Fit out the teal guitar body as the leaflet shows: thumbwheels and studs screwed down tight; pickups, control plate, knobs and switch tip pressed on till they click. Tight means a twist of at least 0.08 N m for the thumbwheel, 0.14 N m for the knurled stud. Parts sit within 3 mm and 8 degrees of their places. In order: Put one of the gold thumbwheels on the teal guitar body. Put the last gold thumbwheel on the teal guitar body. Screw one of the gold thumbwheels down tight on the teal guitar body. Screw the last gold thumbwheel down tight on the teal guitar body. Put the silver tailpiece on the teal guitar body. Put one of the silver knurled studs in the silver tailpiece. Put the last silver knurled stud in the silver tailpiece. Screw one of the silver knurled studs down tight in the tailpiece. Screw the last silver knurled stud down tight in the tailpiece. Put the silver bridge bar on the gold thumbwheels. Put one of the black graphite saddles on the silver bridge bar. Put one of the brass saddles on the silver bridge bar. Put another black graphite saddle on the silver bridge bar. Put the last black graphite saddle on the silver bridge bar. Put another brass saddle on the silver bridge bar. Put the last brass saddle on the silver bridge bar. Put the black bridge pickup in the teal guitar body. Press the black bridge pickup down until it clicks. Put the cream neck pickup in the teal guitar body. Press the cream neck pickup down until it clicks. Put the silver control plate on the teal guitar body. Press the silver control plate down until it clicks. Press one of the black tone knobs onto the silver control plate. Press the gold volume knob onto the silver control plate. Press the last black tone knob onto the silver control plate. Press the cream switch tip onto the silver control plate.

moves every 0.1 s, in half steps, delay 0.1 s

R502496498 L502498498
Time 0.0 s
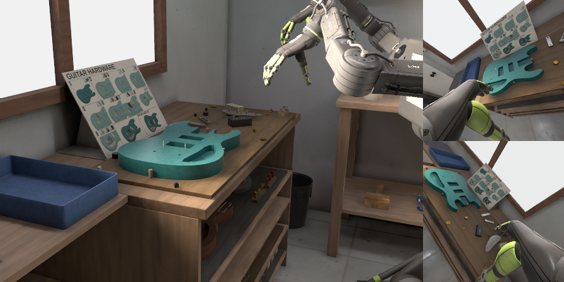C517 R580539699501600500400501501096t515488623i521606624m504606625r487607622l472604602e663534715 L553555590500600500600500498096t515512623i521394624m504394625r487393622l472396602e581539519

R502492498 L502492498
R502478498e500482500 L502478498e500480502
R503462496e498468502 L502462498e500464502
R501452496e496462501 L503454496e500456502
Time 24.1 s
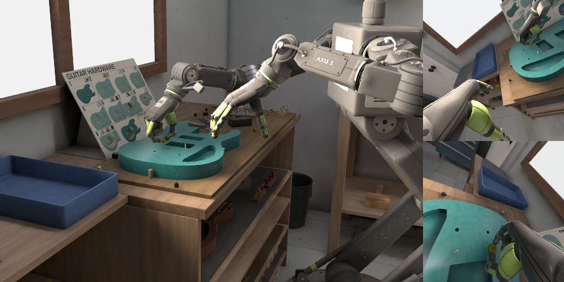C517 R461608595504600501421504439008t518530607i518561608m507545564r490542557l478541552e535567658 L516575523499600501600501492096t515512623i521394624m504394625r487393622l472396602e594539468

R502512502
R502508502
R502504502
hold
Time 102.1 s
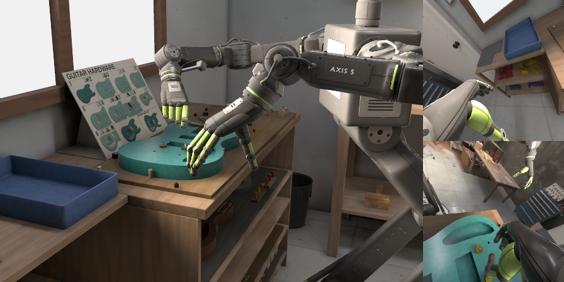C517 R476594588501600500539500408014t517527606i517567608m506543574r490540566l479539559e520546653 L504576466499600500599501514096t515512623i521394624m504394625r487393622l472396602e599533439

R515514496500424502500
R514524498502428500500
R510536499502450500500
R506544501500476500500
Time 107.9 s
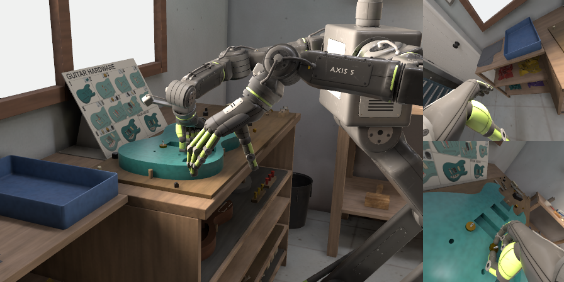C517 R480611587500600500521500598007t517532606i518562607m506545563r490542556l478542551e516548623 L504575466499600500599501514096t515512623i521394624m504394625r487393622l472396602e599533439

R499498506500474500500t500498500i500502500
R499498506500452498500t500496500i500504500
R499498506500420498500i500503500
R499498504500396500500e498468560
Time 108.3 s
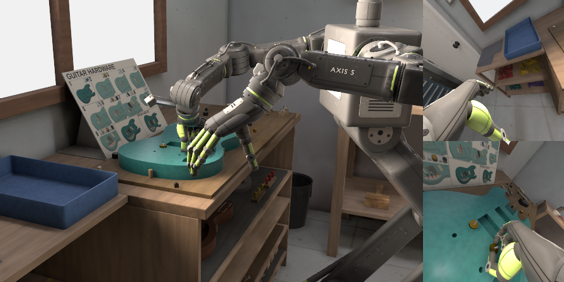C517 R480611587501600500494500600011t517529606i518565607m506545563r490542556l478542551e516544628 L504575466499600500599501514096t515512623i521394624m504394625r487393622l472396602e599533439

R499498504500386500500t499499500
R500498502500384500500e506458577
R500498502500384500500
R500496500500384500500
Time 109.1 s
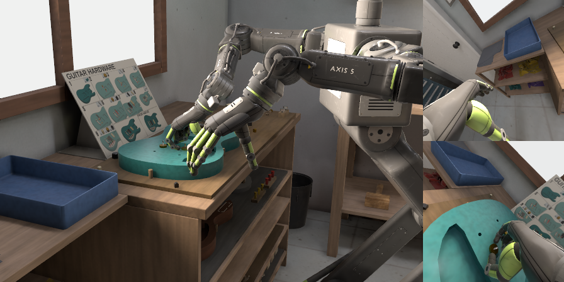C517 R480611587502600500402502480014t516527606i518566607m506545563r490542556l478542551e523531662 L504575466499600500599501514096t515512623i521394624m504394625r487393622l472396602e599533439

R500496500498418500500r500499502e513472522
R498496500498438500500i499501500r500499501l500500502
R498498500498452502500m500500502r500499502l501499502e499466490
R500500500498458500500m500499505r500499505l501498503
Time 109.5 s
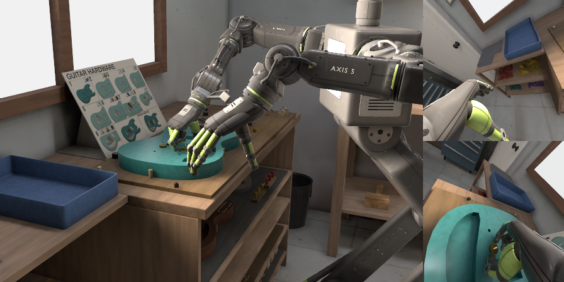C517 R479611587502600500428501431014t517527606i517567607m506544566r490542559l478541553e525524664 L504575466499600500599501514096t515512623i521394624m504394625r487393622l472396602e599533439

R500496502500460500500l501498503e499498496
R500496502500458502500r500500502l500500502e504540519
R502498502500452500500r500500501l500500501e508578531
R502498502498446500500l500501501e505592521 Le500498500
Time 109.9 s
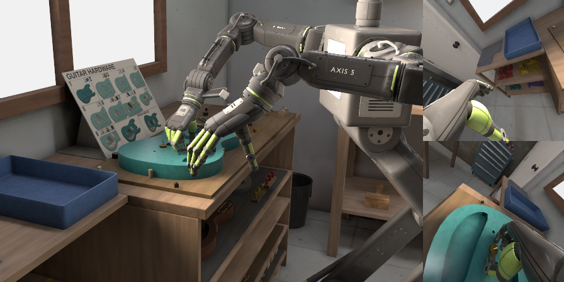C517 R479611587501600500452501412013t518527606i517567607m506543571r490541563l479539556e526531666 L504575466499600500599501514096t515512623i521394624m504394625r487393622l472396602e599533439

R502500500498442500500e503586504
R502498500500438500500m500500501r500500501l500500502e498578486
R504498501500422500500m500500502r500500502e489574460
R504498501500402500500l500500502
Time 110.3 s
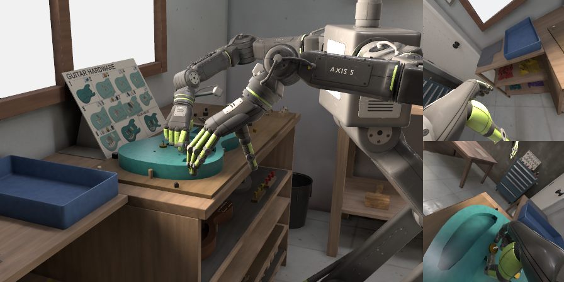C517 R479611587501600500495500400013t517527606i517567607m506543572r490541564l478539558e525548664 L504575466499600500599501514096t515512623i521394624m504394625r487393622l472396602e599533439

R504500501500388500500m500500502
R504498501500384502500
R504498501500402500500
R504496501502428500500l501500501e481482411
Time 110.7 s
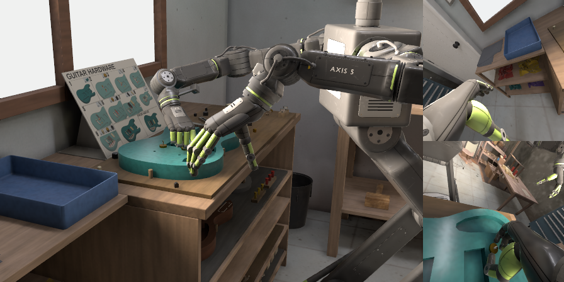C517 R479612586501600499568499427013t517527606i517567607m506543574r490541565l478539559e518551642 L504576466499600500599501514096t515512623i521394624m504394625r487393622l472396602e599533439

R504496503502460502500
R501496504502486502500
hold
R500498502
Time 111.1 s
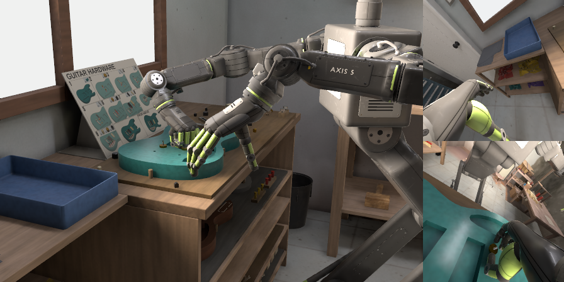C517 R480611587501600500584499446013t517527606i517567607m506543574r490541566l479539560e517549636 L504575466499600500599501514096t515512623i521394624m504394625r487393622l472396602e599533439

hold
Rt500503500i500497500
Rt500505500i500496500
Ri500495500
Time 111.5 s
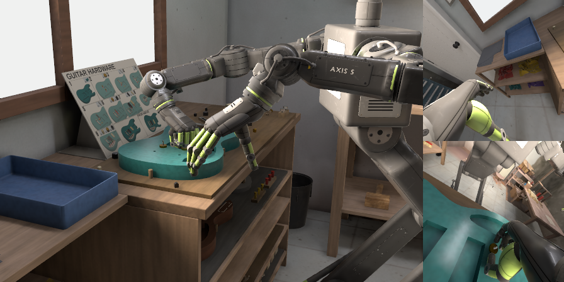C517 R479611586501600500584499446012t517528606i517566607m506543574r490541566l479539560e517549636 L504575466499600500599501514096t515512623i521394624m504394625r487393622l472396602e599533439

Rt500499500i501495500
Ri500500501
Rt500502499i500498499l500500499
Rt501507497i501496497m500500497r500500497l500500497
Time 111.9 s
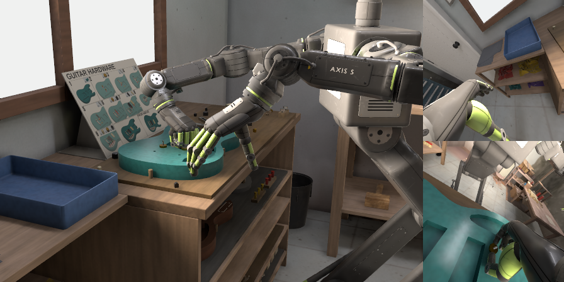C517 R480611586501600500584499446010t517528606i518563608m506543574r490541566l479539560e517549636 L504575466499600500599501514096t515512623i521394624m504394625r487393622l472396602e599533439

Rt501506498i501495497
Rt501506498i501494498m500500497
R502498502500518500500m500500497r499500497l501501498
R502498502500544500500i501493498m500500497l501501498
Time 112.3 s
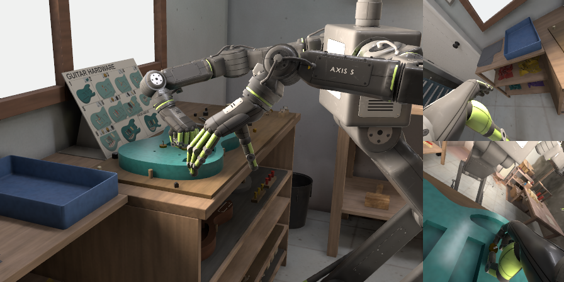C517 R479611586501600500583499445008t518530606i518562607m507543571r491541563l479539557e517549637 L504575466499600500599501514096t515512623i521394624m504394625r487393622l472396602e599533439

R502500502500576500500t500506498m500500497r500500497l501501498e517502587
R502500502500600500500i501493497m500500497r500501497l500500498
R501498504500608500500t500507497m500500497l500500498
R500498502498604502500t500508496i501492496m500500497r500501497l500500498e534480591
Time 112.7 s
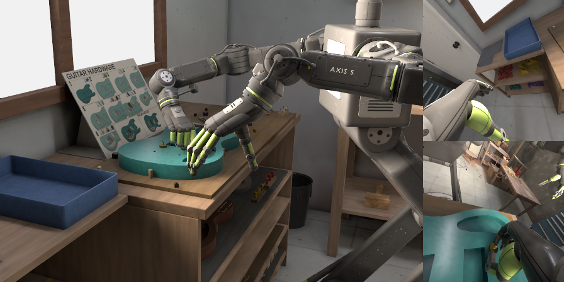C517 R479611587501600501537501407007t517531606i518561608m507543567r490541559l479540554e523550658 L504575466499600500599501514096t515512623i521394624m504394625r487393622l472396602e599533439

R500498502498592502500m500500497l500501498e526464566
R502498502498576502500m500501498r500501498
R502498500498564500500t501507497l500501498e510458528
R500498500500560500500
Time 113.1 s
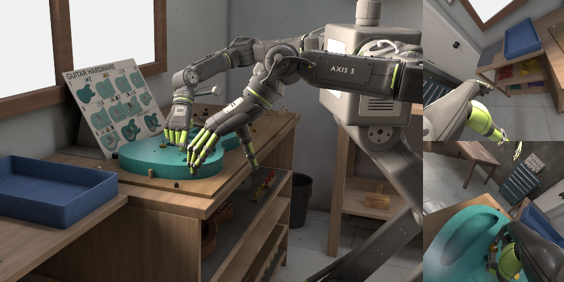C517 R479611587501600500474500403006t517531606i518561608m507544564r490542557l478541552e527541669 L504575466499600500599501514096t515512623i521394624m504394625r487393622l472396602e599533439

R502498500500560500500m500501499r499501499e503472506 Le498504500
R502498500500560500500e507500509
R500500500500560500500
R500498502500560502500
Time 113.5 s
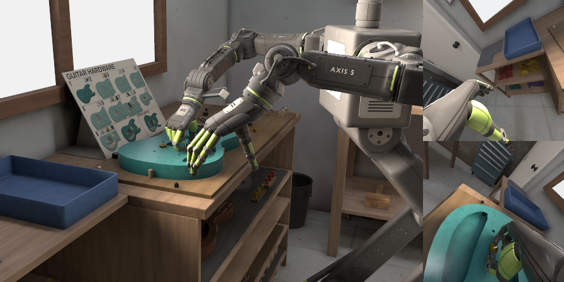C517 R479611587502600499436501423007t517531606i518561608m507545563r490543556l478542551e528539670 L504575466499600500599501514096t515512623i521394624m504394625r487393622l472396602e599533439

R500498500502570502500
R500498500502584500500
R500498502500594500500e478524455
R500498502502604500500
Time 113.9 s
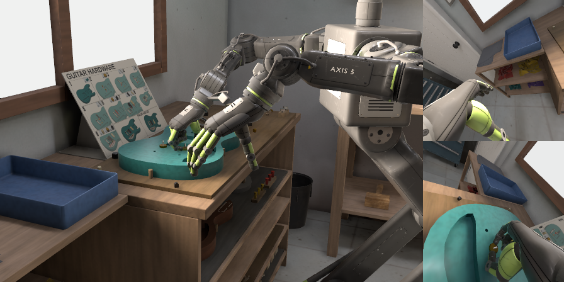C517 R480611587502600499405502468007t517531606i518561608m507545563r489543556l478542551e525544666 L504575466499600500599501514096t515512623i521394624m504394625r487393622l472396602e599533439

R500498502502614500500e465522415
R500498502502618500500
R500498502504620501500
R500500502504620499500e478512394
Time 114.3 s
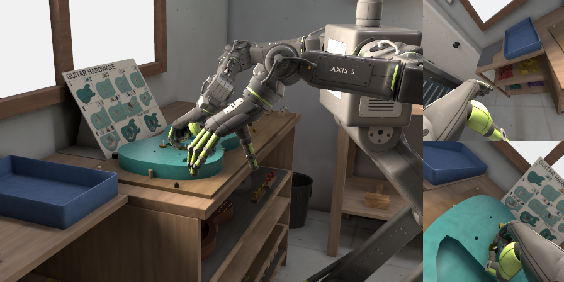C517 R480611587501600498413502548007t517531606i518561608m507545563r489543556l478542551e519550647 L504575466499600500599501514096t515512623i521394624m504394625r487393622l472396602e599533439

R502500502504618499500e479472396
R502498502504618499500e485462399
R502498502502614498500e492466408
R502498502502594498500e501480434
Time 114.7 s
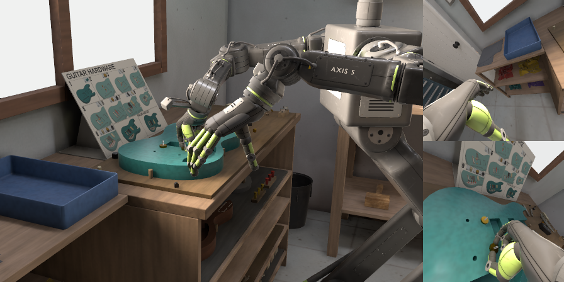C517 R480612587500600499481501598007t517531606i518561607m507545563r489543556l478542551e516544627 L504575465499600500599501514096t515512623i521394624m504394625r487393622l472396602e598533439

R502496502502566498500e502490452
R501498504500534498500
hold
hold
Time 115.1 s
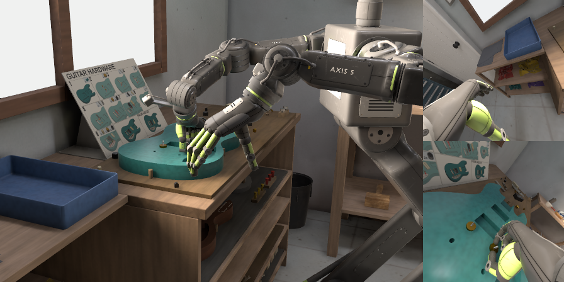C517 R480612587500600499521501598007t517531606i518561607m507545563r489543556l478542551e516543622 L504575466499600500599501514096t515512623i521394624m504394625r487393622l472396602e598533439

R501498504500498498500t501505498i501495498
R501498504500492498500t500501499i500498499
R499498504500474500500t500499500i500501500
R499498506500452500500t500496502i500503500
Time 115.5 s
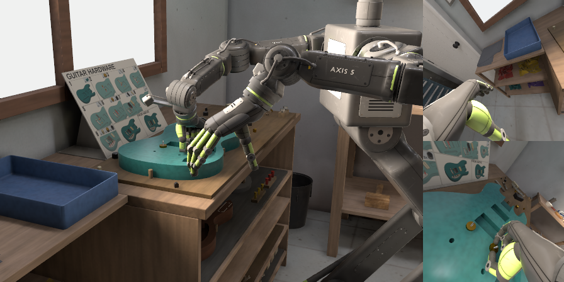C517 R480611587500600499516501599007t517531606i518562608m507545563r489543556l478542551e516542623 L504575466499600500599501514096t515512623i521394624m504394625r487393622l472396602e599533439

R499498506502422500500t500495501i500503500e497474538
R499498504502396498500
R502498502500386498500t499498499e502456563
R502496502500384500500t499499499
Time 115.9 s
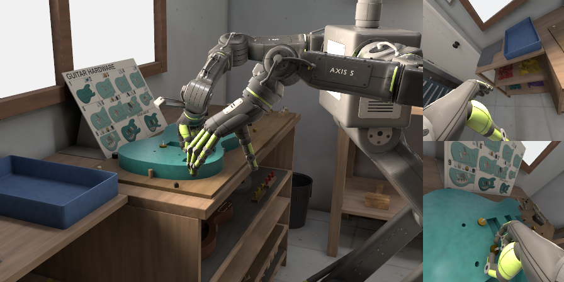C517 R479611587501600500454501589014t518527607i518565608m507545563r489543556l478542551e516535634 L504575466499600500599501514096t515512623i521394624m504394625r487393622l472396602e599534439

R500498502500384500500
R500498500500384500500i500501500m500500501r500500501l500500501e519470585
R500496500498384500500t500501500m500499504r500499502
R500498500498386500500e529480585
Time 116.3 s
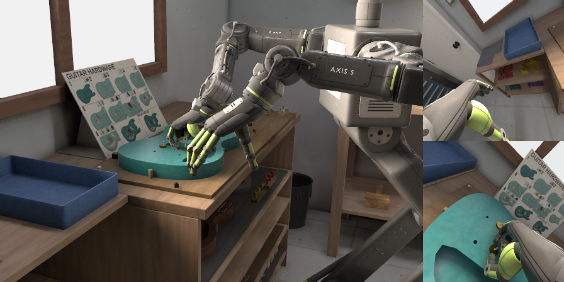C517 R479611587501600500402501522014t517526606i518566608m507545563r490543556l478542551e520528652 L504575466499600500599501514096t515512623i521394624m504394625r487393622l472396602e599534439

R500498500498392500500m500499505r500500503l500500503
R500498500498398500500i499501500m500500505r500500504l501498505e521470539
R498498502498420500500m500500505
R498496500498448502500
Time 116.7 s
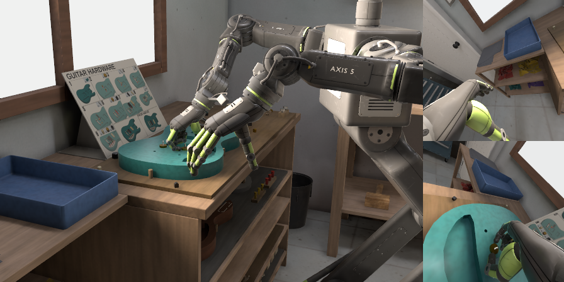C517 R480611587502600500416502446013t517527606i517566607m507544569r490542560l478540555e524522662 L504575466499600500599501514096t515512623i521394624m504394625r487393622l472396602e599533439

R498496500498464502500r500500502l500500501
R500498502500468500500m500500501l500500502e497464475
R500498502500470500500m500500501r500500502e496466471
R498498502500470500500r500499501e499494494
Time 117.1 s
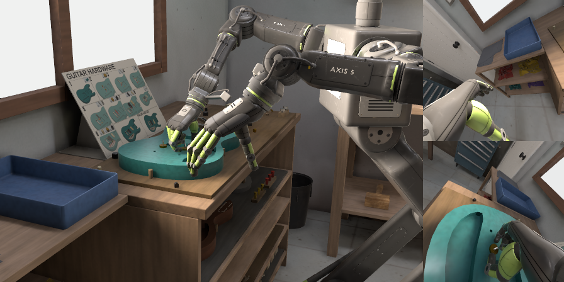C517 R479611587501600500434501425013t517527606i517567607m506544572r490542563l478540557e524516658 L504575466499600500599501514096t515512623i521394624m504394625r487393622l472396602e599533439

R500498500500468500500m500500501r500499501
R502498500500464500500r500499501e506572545
R502498502500454500500e508602547
R501498504500444500500r500499501e506604531
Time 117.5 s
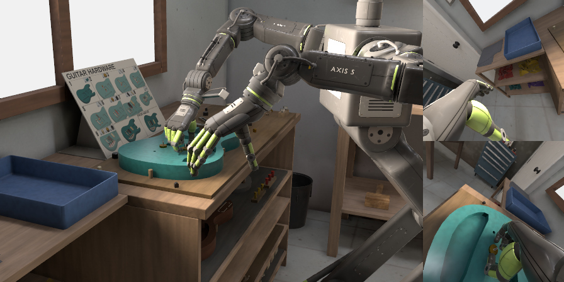C517 R479611586501600500455501411014t517527606i517567608m506544573r490541564l478540558e525529665 L504575466499600500599501514096t515512623i521394624m504394625r487393622l472396602e599533439

R502498502498440500500e505594509
R504500499500432500500e496588483
R502498500500414500500
R506502503500396498500m500500501l501499501
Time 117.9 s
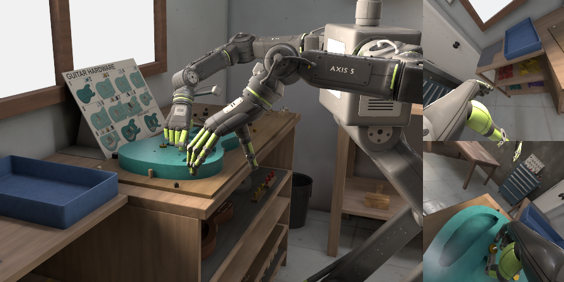C517 R479611586501600500501500400013t517527606i517567608m506544573r490540565l478540558e524547662 L504576466499600500599501514096t515512623i521394624m504394625r487393622l472396602e599533439

R504498501500386500500r500500501
R504498501500390500500
R504496501500412500500
R504496503502440500500
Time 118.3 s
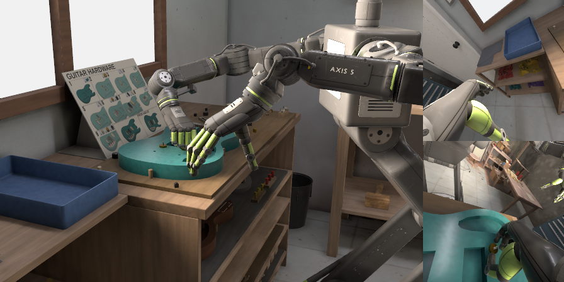C517 R479611586501600499572499431013t517527606i517567608m506544574r490540566l479539559e518550640 L504576465499600500599501514096t515512623i521394624m504394625r487393622l472396602e599533439

R501498504502470502500
hold
R502498502t501500500
hold
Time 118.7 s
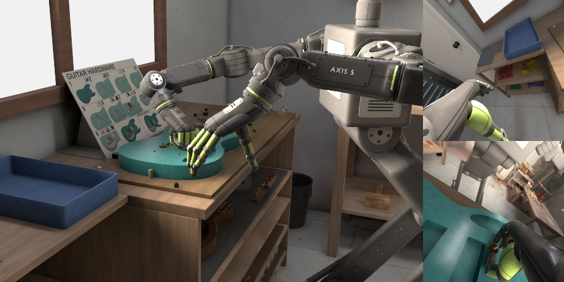C517 R480611587501600500584499446013t517527606i517567608m506544574r490540566l479539559e517550636 L504575466499600500599501514096t515512623i521394624m504394625r487393622l472396602e599533439

hold
hold
Rt500502500i500498500
Rt500505500i501495500
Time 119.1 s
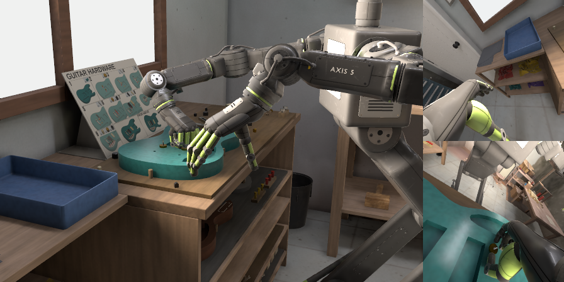C517 R480611586501600500584499446013t518527606i517567608m506544574r490540566l479539559e517549636 L504575466499600500599501514096t515512623i521394624m504394625r487393622l472396602e599533439

hold
Rt500499500i501495500
Ri500495500
Rt500501499i500498499
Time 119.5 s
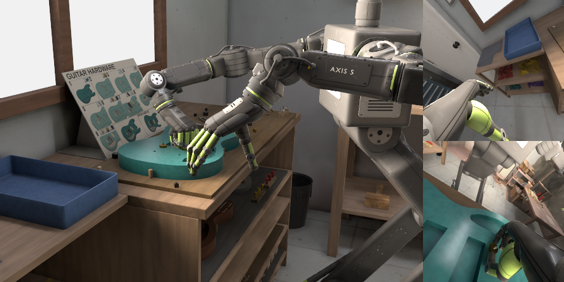C517 R480611586501600500584499446010t518528606i518562608m507544574r490540566l479539559e517549636 L504575466499600500599501514096t515512623i521394624m504394625r487393622l472396602e599533439

R502498502t500506498i500496498m500500497r500501498l500501498
Rr500500497l501500497
Rt500503499i500498499m500500497
R502498502500516500500m500500497r500500497l501500497
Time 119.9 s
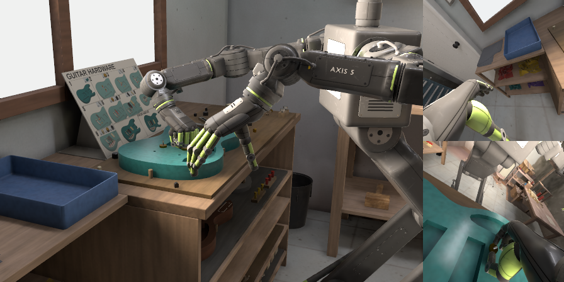C517 R479611586501600500584500446008t518530606i518562608m507544571r490540563l479539557e517549636 L504575466499600500599501514096t515512623i521394624m504394625r487393622l472396602e599533439

R502498502500542500500m500500497r500500497e504498545
R502500502500572500500m500500497l500500498
R500500502500598500500m500500497r500500497l500501498
R500498502498608500500t500502498i501497498m500500497e536494610
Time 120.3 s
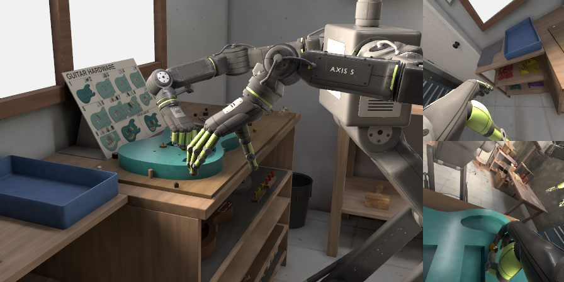C517 R479612587501600501548501412007t518531606i518562607m507544567r490540560l479539554e520550652 L504575466499600500599501514096t515512623i521394624m504394625r487393622l472396602e599533439

R502496502498604502500t500503498i501496498m500500497r500501497l500501498
R502498502498592502500t500504498i501495497m500500497l500501498e525464568
R500496500498578500500t501505498i501494497m500501498
R500498500500566500500i501493497m500501498r500501499l500501499
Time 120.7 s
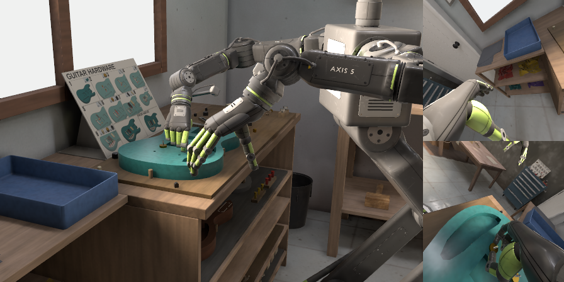C517 R479611587501600500481500402007t517531606i518562607m507544564r490541558l478541552e526543667 L504575466499600500599501514096t515512623i521394624m504394625r487393622l472396602e599533439

R500498500500560500500r500501499l500501499
R502498502500560500500t501506497
R502498502500560502500r500501499e503488506 Le500500500
R500498500500560502500
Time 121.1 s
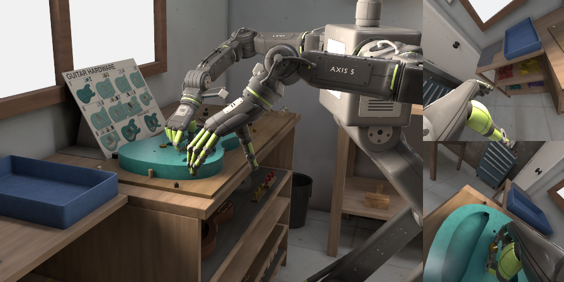C517 R479611587502600500441501419007t518531606i518562607m507545563r490542557l478542551e527537670 L504575466499600500599501514096t515512623i521394624m504394625r487393622l472396602e599533439

R500498500500560500500
R500498500502568500500
R500498500502582500500
R500498502502592502500
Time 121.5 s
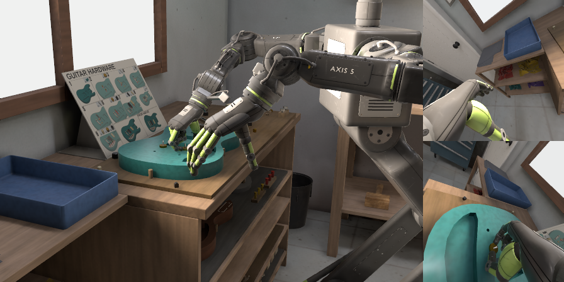C517 R480611587502600499409502459007t518531606i518562607m507545563r490542556l478542551e526541668 L504575466499600500599501514096t515512623i521394624m504394625r487393622l472396602e599533439

R500498502502604502500e470526436
R500498502502614500500
R500498502502618500500e466524403
R500498502502620500500
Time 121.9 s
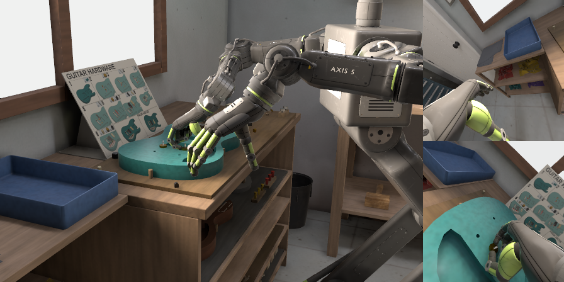C517 R480611587501600498407502537007t518531606i518562607m507545563r490542556l478542551e520547653 L504575466499600500599501514096t515512623i521394624m504394625r487393622l472396602e599533439

R500498502502620500500e477510396
R500498502502618498500e481484399
R502498502504618499500e487472401
R502496502502616498500e494470410
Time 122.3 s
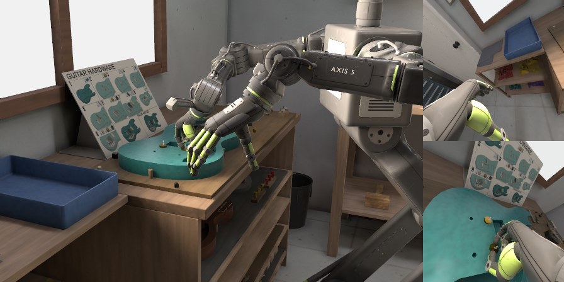C517 R480612587500600499469501595007t517532606i518562607m507545563r490542556l478542551e516546632 L504575465499600500599501514096t515512623i521394624m504394625r487393622l472396602e599533439

R502496502502596498500e498474425
R501496504502568498500
R501496504500536498500
R501496504500514498500
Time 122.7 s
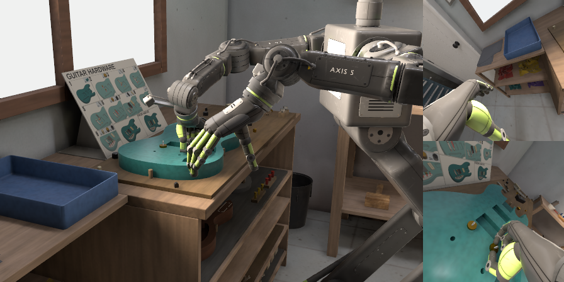C517 R480612587500600499520500598007t517532606i518562607m507545563r490542556l478542551e516543622 L504576466499600500599501514096t515512623i521394624m504394625r487393622l472396602e598533439

hold
hold
R501496504500498500500t501503499i501495498r500501500
R501496504500492500500t500501499i500498499
